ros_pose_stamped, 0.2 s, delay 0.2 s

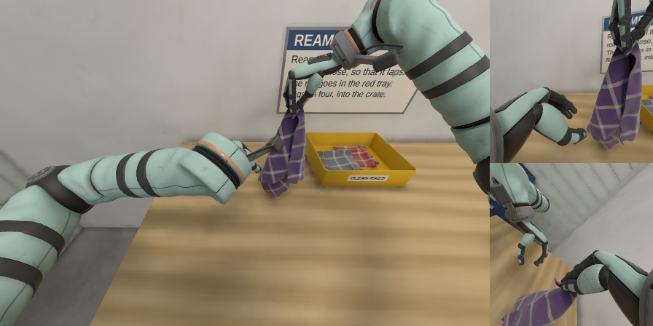R 551 -109 331, 5 13 -99, 31 94 14, 0, tips 12 37 105, 18 41 105, 3 42 107. L 497 -22 221, 36 -54 -76, -88 -46 -8, 28, tips 12 -19 104, 18 -60 105, 4 -60 105. Base. Head 0 30. Camera 175 0 489, 77 0 -64, 0 -100 0
right_pose: {position: {x: 0.5507, y: -0.1086, z: 0.3313}, orientation: {x: 0.156, y: 0.985, z: 0.068, w: 0.014}}
right_gripper: {position: 0.0000}
right_thumb: {thumb_x: 0.0119, thumb_y: 0.0366, thumb_z: 0.1049}
right_index: {index_x: 0.0182, index_y: 0.0409, index_z: 0.1051}
right_middle: {middle_x: 0.0034, middle_y: 0.0421, middle_z: 0.1069}
left_pose: {position: {x: 0.4970, y: -0.0220, z: 0.2208}, orientation: {x: 0.796, y: -0.498, z: 0.314, w: 0.144}}
left_gripper: {position: 0.0283}
left_thumb: {thumb_x: 0.0123, thumb_y: -0.0190, thumb_z: 0.1044}
left_index: {index_x: 0.0182, index_y: -0.0597, index_z: 0.1050}
left_middle: {middle_x: 0.0036, middle_y: -0.0601, middle_z: 0.1055}
base: {forward: 0.0000, left: 0.0000, turn_left: 0.000}
head: {pan: 0.001, tilt: 0.522}

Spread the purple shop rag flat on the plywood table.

right_pose: {position: {x: 0.5490, y: -0.1093, z: 0.3327}, orientation: {x: 0.156, y: 0.985, z: 0.069, w: 0.014}}
right_gripper: {position: 0.0005}
right_thumb: {thumb_x: 0.0166, thumb_y: 0.0658, thumb_z: 0.0895}
right_index: {index_x: 0.0152, index_y: 0.0226, index_z: 0.0957}
right_middle: {middle_x: 0.0042, middle_y: 0.0288, middle_z: 0.0995}
left_pose: {position: {x: 0.5003, y: -0.0688, z: 0.1861}, orientation: {x: 0.790, y: -0.433, z: 0.390, w: 0.192}}
left_gripper: {position: 0.0282}
left_thumb: {thumb_x: 0.0125, thumb_y: -0.0190, thumb_z: 0.1044}
left_index: {index_x: 0.0187, index_y: -0.0599, index_z: 0.1057}
left_middle: {middle_x: 0.0032, middle_y: -0.0601, middle_z: 0.1058}
base: {forward: 0.0000, left: 0.0002, turn_left: 0.000}
head: {pan: 0.001, tilt: 0.520}
